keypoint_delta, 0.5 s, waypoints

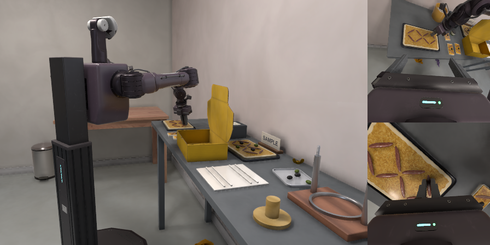R 11 358 1675, 17 95 26, 85 0 -53, 10. L -291 162 1739, 77 62 -12, 9 -31 -95, 110. Base. Camera 394, 0 21 98, 100 -1 0

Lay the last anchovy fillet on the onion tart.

R500503500491500506510500494 L500500499500500501500500501 B500501500
